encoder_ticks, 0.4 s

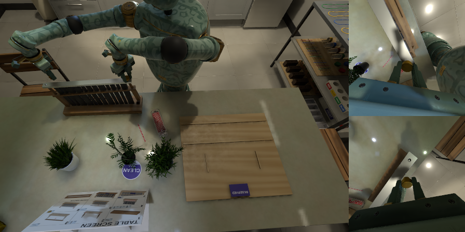R joints 88 50 -59 70 129 -140 -106, 565 -418 285, 1 0 -100, -8 -100 0, 26. L joints 132 -3 -108 99 145 -81 20, 359 -75 291, 0 1 -100, -100 7 0, 26. Torso joints 301. Base. Camera 755 454 1013, -41 -24 -88, -54 84 2
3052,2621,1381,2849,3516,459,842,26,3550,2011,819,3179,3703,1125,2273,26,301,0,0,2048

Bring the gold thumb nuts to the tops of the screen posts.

3053,2621,1380,2850,3517,458,844,0,3610,1992,762,3177,3749,1198,2711,0,301,0,0,2048
